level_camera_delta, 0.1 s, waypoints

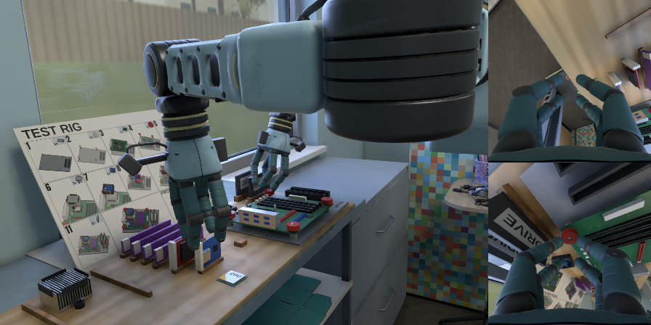R 39 270 968, -31 93 -18, 50 0 -86, 17, tips 18 -16 131, 19 17 132, -19 15 131, -19 -15 131. L -68 208 511, 7 100 2, -40 1 92, 18, tips 18 17 131, 19 -17 131, -19 -17 131, -19 17 131. Base. Camera 342, -1 22 98, 100 5 0

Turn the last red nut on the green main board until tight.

R503500495500449501499t500501501i500498500m500500500r500500500 L500500500t500500500i500499501m500499500r500500500 B500500500
